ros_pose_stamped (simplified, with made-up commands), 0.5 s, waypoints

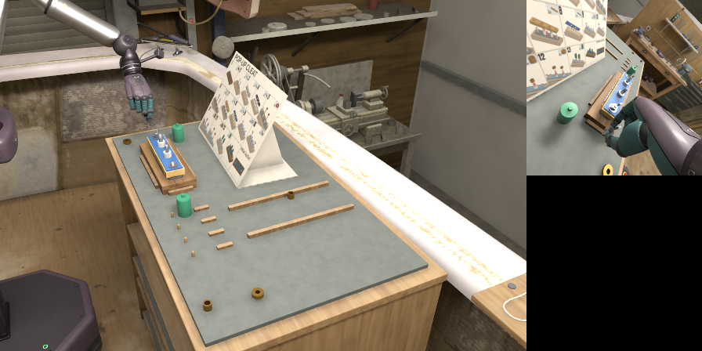R 551 -72 115, 0 0 -100, 5 -100 0, 4, tips 15 34 124, 15 61 125, 7 44 65, -10 40 58, -21 40 52. Base. Camera 276 -1570 792, 36 78 -52, 91 -42 0
pose: {position: {x: 0.5506, y: -0.0720, z: 0.1154}, orientation: {x: 1.000, y: 0.027, z: -0.001, w: 0.001}}
gripper: {position: 0.0036}
thumb: {thumb_x: 0.0152, thumb_y: 0.0340, thumb_z: 0.1241}
index: {index_x: 0.0155, index_y: 0.0615, index_z: 0.1247}
middle: {middle_x: 0.0069, middle_y: 0.0438, middle_z: 0.0653}
ring: {ring_x: -0.0096, ring_y: 0.0404, ring_z: 0.0575}
little: {little_x: -0.0213, little_y: 0.0401, little_z: 0.0521}
base: {forward: 0.0000, left: 0.0000, turn_left: 0.000}

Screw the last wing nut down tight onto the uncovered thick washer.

pose: {position: {x: 0.5534, y: -0.1802, z: 0.1488}, orientation: {x: 0.929, y: 0.371, z: 0.001, w: -0.003}}
gripper: {position: 0.0000}
thumb: {thumb_x: 0.0162, thumb_y: 0.0440, thumb_z: 0.1211}
index: {index_x: 0.0175, index_y: 0.0515, index_z: 0.1217}
middle: {middle_x: 0.0069, middle_y: 0.0448, middle_z: 0.0626}
ring: {ring_x: -0.0098, ring_y: 0.0428, ring_z: 0.0560}
little: {little_x: -0.0214, little_y: 0.0412, little_z: 0.0509}
base: {forward: 0.0001, left: -0.0002, turn_left: 0.000}
